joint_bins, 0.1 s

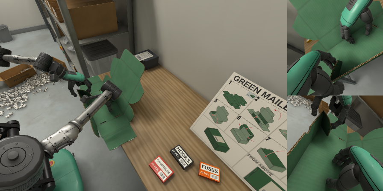R joints 64 29 -74 66 96 -56 -55, 547 -67 818, -1 0 -100, 19 98 0, 42, tips 16 19 125, 21 77 126, 4 76 125, -13 77 122, -28 79 109. L joints 38 34 -55 113 21 -81 58, 459 64 852, -7 -6 -100, -100 4 7, 49, tips 15 -16 124, 24 -81 126, 6 -78 125, -10 -40 66, -21 -39 59. Torso joints 289. Base. Camera 419 -568 1394, 39 58 -72, 83 -56 1

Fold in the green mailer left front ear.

128 128 128 128 128 128 128 122 128 128 128 128 128 128 128 128 128 128 128 128 128 128 128 128 127 127 128 126 128 129 114 128 128 128 128 128 128 128 130 129 128 128 128 128 128 128 128 128 128 128
